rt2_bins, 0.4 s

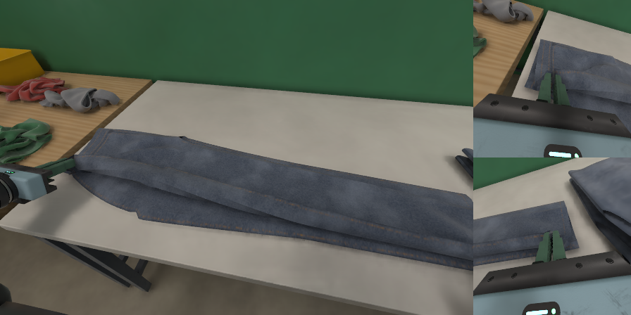R 406 -442 866, 91 1 -41, 0 -100 -1, 5. L 475 496 868, 91 -1 -41, -2 -100 -1, 7. Base. Head 10 45. Camera 222 14 1223, 70 12 -71, 17 -98 0

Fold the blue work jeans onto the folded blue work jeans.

0 128 128 128 128 128 128 239 124 127 123 128 138 128 239 128 128 128 128 128
